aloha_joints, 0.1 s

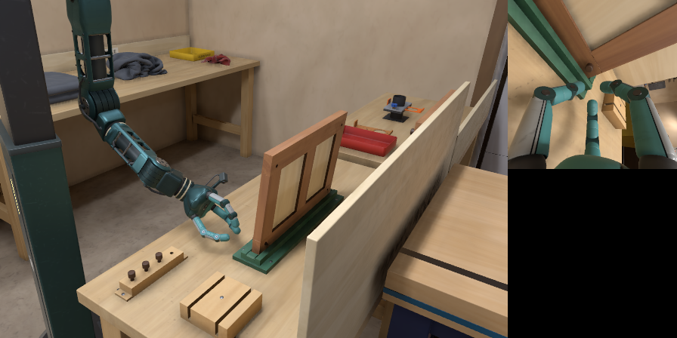R joints 76 -11 78 63 -39 -6, 239 -372 841, 25 -91 -33, -78 -39 49, 29, tips 0 -23 152, 20 11 152, -20 11 153. Torso joints 792. Base. Camera -241 -1106 1422, 54 73 -43, 81 -58 3
[1.327, -0.194, 1.366, 1.098, -0.685, -0.100, 0.20, 0.000, -0.023, 0.152, 0.020, 0.011, 0.152, -0.020, 0.011, 0.153, 0.792, 0.000, 0.000, 0.000]

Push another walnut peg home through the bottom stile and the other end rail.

[1.458, -0.205, 1.515, 0.975, -0.949, 0.235, 0.20, 0.000, -0.023, 0.152, 0.020, 0.011, 0.152, -0.020, 0.011, 0.152, 0.792, 0.000, 0.000, 0.000]
